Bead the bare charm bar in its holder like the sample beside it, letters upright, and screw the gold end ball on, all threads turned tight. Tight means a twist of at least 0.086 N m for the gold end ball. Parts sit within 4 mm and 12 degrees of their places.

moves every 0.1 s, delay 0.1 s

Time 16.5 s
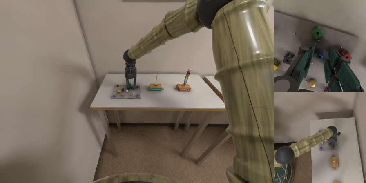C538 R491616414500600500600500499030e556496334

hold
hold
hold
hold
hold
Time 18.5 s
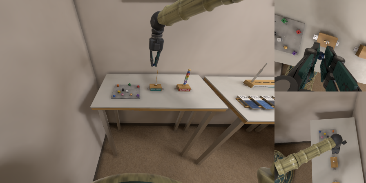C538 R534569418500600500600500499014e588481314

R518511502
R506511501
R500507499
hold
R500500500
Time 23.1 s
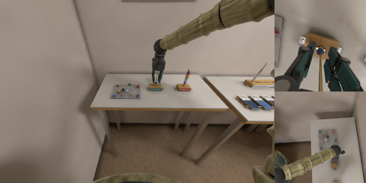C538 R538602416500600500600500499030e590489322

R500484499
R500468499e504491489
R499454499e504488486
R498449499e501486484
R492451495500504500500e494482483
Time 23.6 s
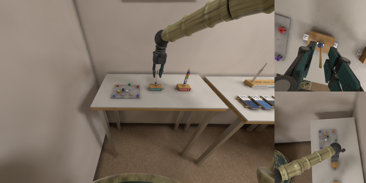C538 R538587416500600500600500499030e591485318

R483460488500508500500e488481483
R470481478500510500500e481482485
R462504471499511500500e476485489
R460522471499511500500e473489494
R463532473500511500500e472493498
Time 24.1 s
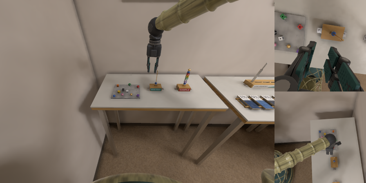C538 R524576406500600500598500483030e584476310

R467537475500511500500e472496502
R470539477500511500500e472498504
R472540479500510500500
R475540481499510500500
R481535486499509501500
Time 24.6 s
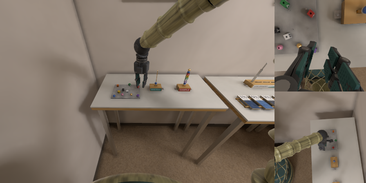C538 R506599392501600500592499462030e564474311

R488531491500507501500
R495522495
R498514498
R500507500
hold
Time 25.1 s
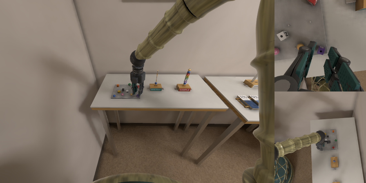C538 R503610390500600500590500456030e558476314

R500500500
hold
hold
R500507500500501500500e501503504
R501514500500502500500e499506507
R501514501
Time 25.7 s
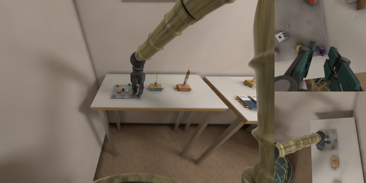C538 R503612390500600500589500455030e558477315

R500510500
hold
R500501499
hold
R500500500500500500480
hold
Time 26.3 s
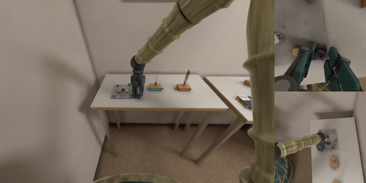C538 R503616390500600500589500455030e557478317

hold
hold
hold
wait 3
R500485500500499500500
R501469501500498500500
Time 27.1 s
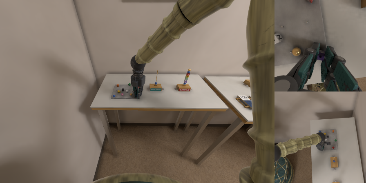C538 R503615390500600500589500455016e558478316

R507457505500495500500e519488485
R514454511500491500500e527492488
R521454518500489500500e531495491
R526456520500489500500e531499494
R527458521500489500500e529501495
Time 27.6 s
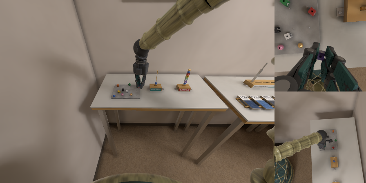C538 R509594394500600500594500466016e568474310

R527458522500489499500e526502496
R529460523500489499500
R531465525500489500500
R534475527500489500500
R536485528500490500500
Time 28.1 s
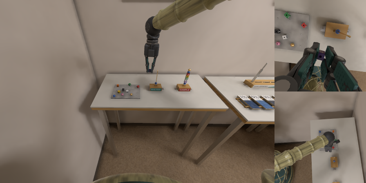C538 R525572406500600500599500486016e583475309

R531498525500492499500
R523508519500494499500
R512512510e509510509
R505511504501499500500e506506505
R501506501
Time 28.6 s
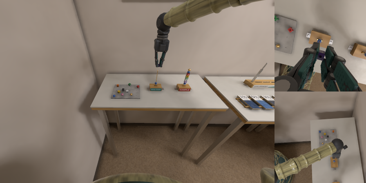C538 R539572418500600499600500499016e591482314

R499502499
hold
hold
R500500500
hold
R499500500
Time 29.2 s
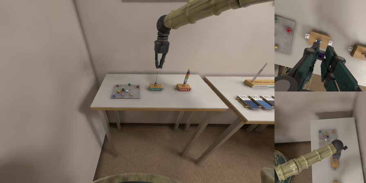C538 R539573418500600500600500499016e591482315

R498501498
R498503496
R498503496
R498503496
R497503496
R498504497
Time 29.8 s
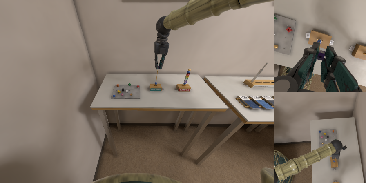C538 R538575416500600500600500499016e591481314

R499504498
R499504500
R500504500
hold
hold
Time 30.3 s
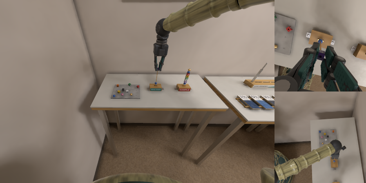C538 R538577416500600500600500499016e591482314

R499500500
R499500500
hold
R500508499
R500520499
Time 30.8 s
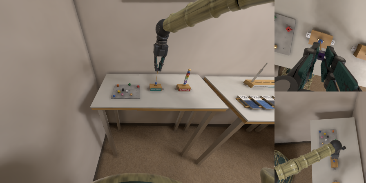C538 R538579416500600500600500499016e591482315

R500531500e501509510
R500538501e501512513
R500537501e500512513
R500533500e499510511
R500524499e499507508
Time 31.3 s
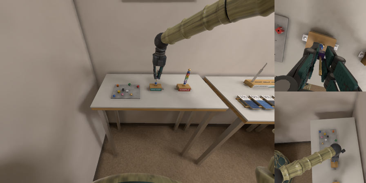C538 R538597416500600500600500499016e591487321

R499515499e500505505
R499508499
R500503500
R500500500
hold
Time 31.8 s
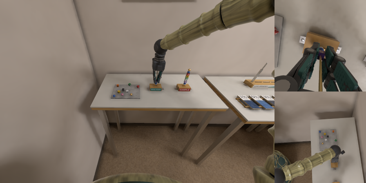C538 R538602416500600500600500499016e591489322

hold
R500500500500500500514
hold
hold
hold
hold
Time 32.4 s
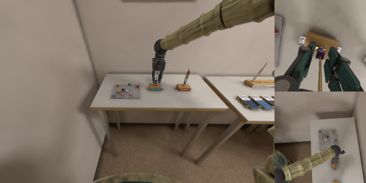C538 R538602416500600500600500499030e591489322

hold
R499485500
R499468500
R499454499
R499449499500499500500e502487485
R495451499500492500500e504490488
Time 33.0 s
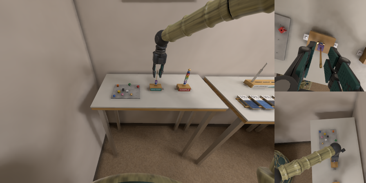C538 R538587416500600500600500500030e591485318

R488460497500485499500e502494493
R474478494500482499500
R461495491499481500500
R457509490499481500500
R458516490500481500500
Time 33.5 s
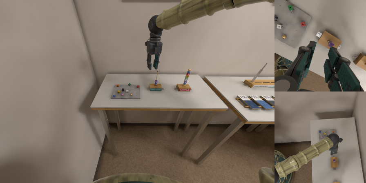C538 R523575412500600500595500531030e587482316

R461521490500481500500e488509514
R462523490500481500500
R463526492500481501500
R464526492500481501500
R464527491500481501500
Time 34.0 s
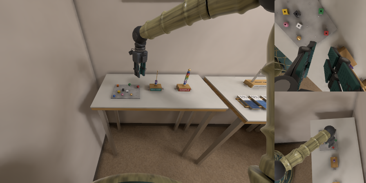C538 R504586407500600500580500560030e581486323

R465527491500481500500e486515517
R465528491500481500500e485517518
R468529493500482501500e485517517
R476529494500484501500e488516515
R484528496500487500500e492515513
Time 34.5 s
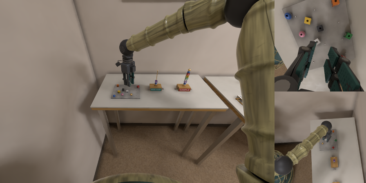C538 R485603403500600500552500585030e571496334

R492521498500493500500e496511509
R497514499
R500507499
hold
R500500500
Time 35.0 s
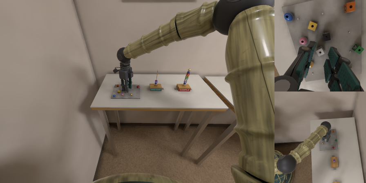C538 R483610402501600500546500589030e569500336

hold
hold
R500507499
R501514499500501500500
R501514500
R500509500
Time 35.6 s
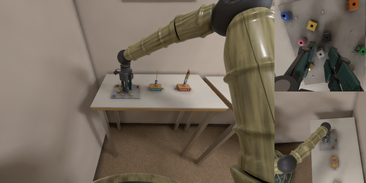C538 R483614402501600499547500588030e568500337

R500504500
hold
R500500500
R500500500501500500479
hold
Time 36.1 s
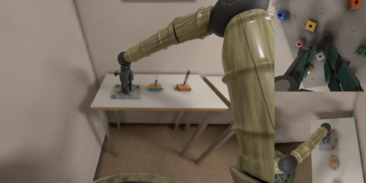C538 R483616402500600500547500588030e568501338

R500499499500500500500
hold
R500500500
hold
R500500500500500500497
R500500500500500500497
R500500500500500500497
R500499500500500500497
R500499500500500500497
R499500500500500500497
R499500500500500500497
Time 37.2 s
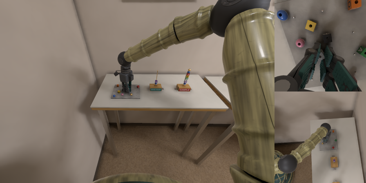C538 R484616402500600500547500588012e568501338

R500500500500500500497
R500500500500500500497
R500500499500500500497
R500500499500500500497
R500497500500500500497
R500486500500500500497
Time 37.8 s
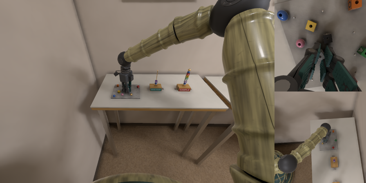C538 R483616402500600500547500588012e568501338

R502472500500501500497e508491492
R509461502500503500497e514487488
R518457505500505500497e517485485
R528460509500506500497e521485485
R534463511500506500497e524488485
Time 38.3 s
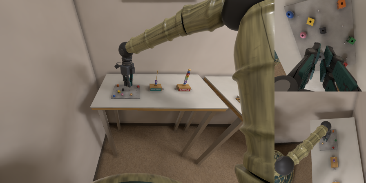C538 R487600403500600500551500586012e573495333

R537464511500506500497e525489485
R537465511499506500497
R537465511500507500497
R538467512500507499497
R540469512500506499497e520495488
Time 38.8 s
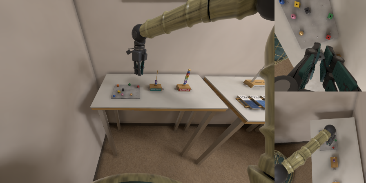C538 R509579410500600500562500578012e588488323

R541473513500506500497e522499490
R543481513500506500497e521500492
R542490513500505499497e519502494
R535501511500504499497
R525509508500503500497
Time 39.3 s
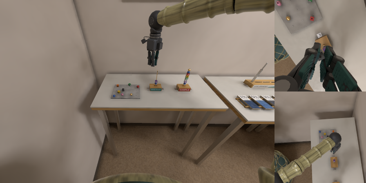C538 R531569417500600500570500572012e599489319

R514511504500502500497
R505510501500500499497
R500506500500500499497
R499502500500500500497
R500500500500500500497
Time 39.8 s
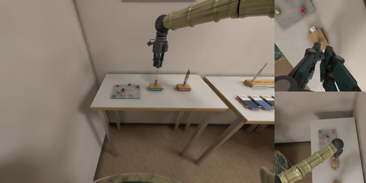C538 R537573419500600500571500570012e601491320

R500500499500500500497
R499500500500500500497
R499499500500500500497
R500499500500500500497
R500500499500500500497
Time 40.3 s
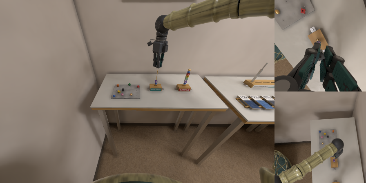C538 R537573419500600500571500570012e601491320

R500501498500500500497
R500502497500500500497
R501502496500500500497
R502502496500500500497
R502502496500500500497
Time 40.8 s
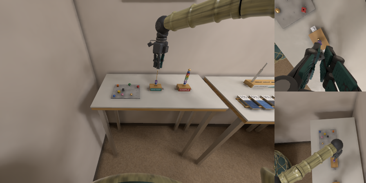C538 R537574417500600500571500570012e602490319

R501503496500500500497
R500504497500500500497
R500505499500500500497
R500505500500500499497
R500504500500500499497
